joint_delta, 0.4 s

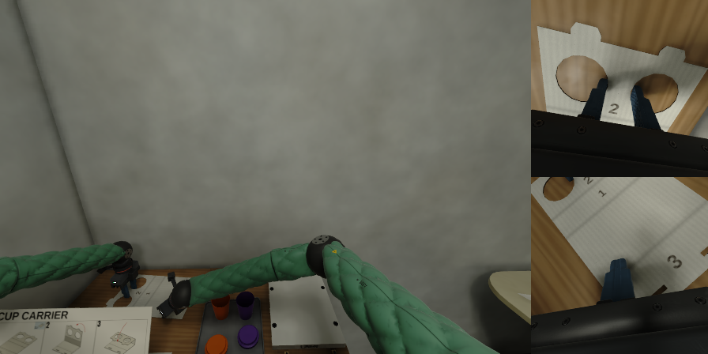R joints 76 6 -110 81 -140 36 -122, 818 283 802, 46 49 -74, 73 -68 0, 0. L joints 83 42 -115 63 99 -61 96, 930 474 792, 0 0 -100, 97 -23 0, 34. Torso joints 763. Base. Camera 160 -8 1565, 93 -15 -32, -16 -99 1

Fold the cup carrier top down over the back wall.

R496497497493499499498501 L510497488510477498524490 B500500500
